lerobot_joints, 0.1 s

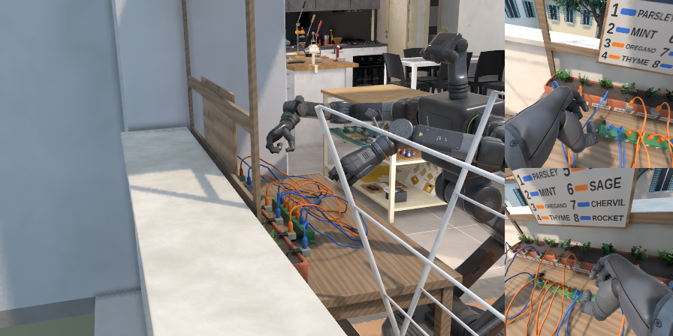R joints 87 51 -70 87 95 -49 43, 617 -163 194, -4 68 -73, 100 6 1, 12, tips 17 28 106, 18 66 108, 6 44 74, -10 41 66, -22 39 60. L joints 101 66 -86 111 63 -52 96, 581 234 213, 31 -60 -74, -89 -45 -1, 11, tips 18 -28 106, 17 -66 108, 6 -43 74, -10 -40 66, -22 -39 59. Torso joints 218. Base. Camera 1185 1647 685, -23 -93 -27, -97 25 -4
{"right_j1.pos": 87.5, "right_j2.pos": 50.6, "right_j3.pos": -70.2, "right_j4.pos": 86.9, "right_j5.pos": 94.9, "right_j6.pos": -49.0, "right_j7.pos": 42.8, "right_grip.pos": 12, "right_thumb_x.pos": 16.8, "right_thumb_y.pos": 28.0, "right_thumb_z.pos": 105.9, "right_index_x.pos": 17.7, "right_index_y.pos": 65.7, "right_index_z.pos": 107.6, "right_middle_x.pos": 6.4, "right_middle_y.pos": 43.6, "right_middle_z.pos": 73.9, "right_ring_x.pos": -9.6, "right_ring_y.pos": 40.6, "right_ring_z.pos": 65.9, "right_little_x.pos": -21.5, "right_little_y.pos": 39.2, "right_little_z.pos": 59.7, "left_j1.pos": 101.3, "left_j2.pos": 65.6, "left_j3.pos": -85.8, "left_j4.pos": 110.6, "left_j5.pos": 63.1, "left_j6.pos": -51.6, "left_j7.pos": 96.3, "left_grip.pos": 12, "left_thumb_x.pos": 17.7, "left_thumb_y.pos": -28.0, "left_thumb_z.pos": 106.2, "left_index_x.pos": 17.4, "left_index_y.pos": -65.7, "left_index_z.pos": 107.7, "left_middle_x.pos": 5.9, "left_middle_y.pos": -43.2, "left_middle_z.pos": 73.9, "left_ring_x.pos": -9.7, "left_ring_y.pos": -40.4, "left_ring_z.pos": 66.2, "left_little_x.pos": -21.6, "left_little_y.pos": -38.8, "left_little_z.pos": 59.2, "t1.pos": 218.2, "forward.pos": 0.0, "left.pos": 0.0, "turn_left.pos": 0.0}

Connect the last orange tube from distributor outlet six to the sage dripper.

{"right_j1.pos": 88.3, "right_j2.pos": 59.8, "right_j3.pos": -70.9, "right_j4.pos": 98.3, "right_j5.pos": 87.3, "right_j6.pos": -48.1, "right_j7.pos": 57.2, "right_grip.pos": 12, "right_thumb_x.pos": 16.0, "right_thumb_y.pos": 27.9, "right_thumb_z.pos": 106.2, "right_index_x.pos": 17.7, "right_index_y.pos": 65.5, "right_index_z.pos": 107.6, "right_middle_x.pos": 6.4, "right_middle_y.pos": 43.6, "right_middle_z.pos": 74.1, "right_ring_x.pos": -9.6, "right_ring_y.pos": 40.6, "right_ring_z.pos": 66.0, "right_little_x.pos": -21.5, "right_little_y.pos": 39.4, "right_little_z.pos": 59.4, "left_j1.pos": 102.3, "left_j2.pos": 74.2, "left_j3.pos": -84.5, "left_j4.pos": 116.1, "left_j5.pos": 67.7, "left_j6.pos": -52.5, "left_j7.pos": 92.1, "left_grip.pos": 12, "left_thumb_x.pos": 17.7, "left_thumb_y.pos": -28.0, "left_thumb_z.pos": 106.2, "left_index_x.pos": 17.4, "left_index_y.pos": -65.5, "left_index_z.pos": 107.6, "left_middle_x.pos": 5.8, "left_middle_y.pos": -43.4, "left_middle_z.pos": 74.2, "left_ring_x.pos": -9.7, "left_ring_y.pos": -40.4, "left_ring_z.pos": 66.3, "left_little_x.pos": -21.2, "left_little_y.pos": -38.8, "left_little_z.pos": 58.5, "t1.pos": 218.1, "forward.pos": 0.0, "left.pos": 0.1, "turn_left.pos": 0.0}
